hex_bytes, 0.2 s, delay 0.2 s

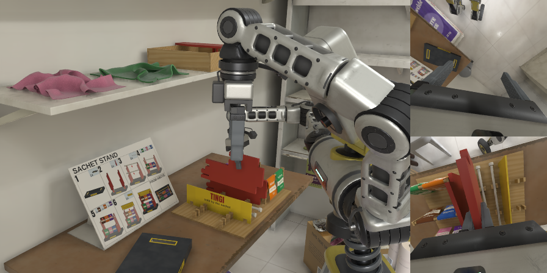R 147 584 1434, 14 99 -10, -55 -1 -84, 12. L 59 231 682, 0 100 0, -4 0 -100, 110. Base. Camera 774, 0 31 95, 100 -1 0

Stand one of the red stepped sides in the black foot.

786AB675977D6A579CFFE800800800800800800000800800800
